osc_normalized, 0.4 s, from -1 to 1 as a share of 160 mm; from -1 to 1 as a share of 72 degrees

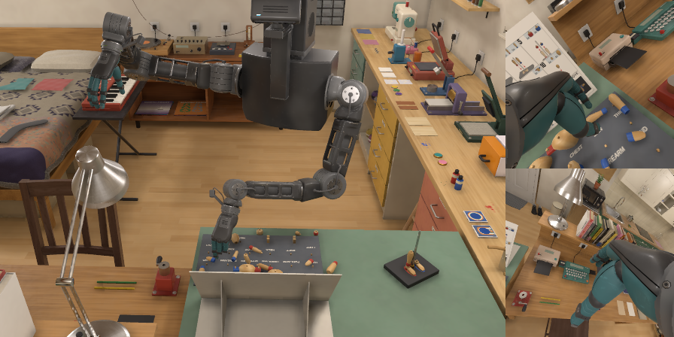R 479 -434 610, 0 0 -100, 100 0 0, 96, tips 15 -12 123, 21 106 124, 4 106 125, -13 107 122. L 496 -84 101, 1 -7 -100, -100 -8 -1, 19, tips 15 -23 124, 15 -70 126, 7 -44 74, -10 -40 66. Base. Camera 1612 450 1186, -80 -29 -52, -34 94 0

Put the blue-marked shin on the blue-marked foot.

[0.000, 0.000, 0.000, 0.000, 0.000, 0.000, -1.00, 0.000, 0.000, 0.000, 0.000, 0.000, 0.000, 0.000, 0.000, 0.000, 0.000, 0.000, 0.000, 0.000, 0.000, 0.000, 0.000, 0.000, 0.000, 0.61, 0.000, 0.000, 0.000, 0.000, 0.000, 0.000, 0.000, 0.000, 0.000, 0.000, 0.000, 0.000, 0.125, 0.039, 0.046]
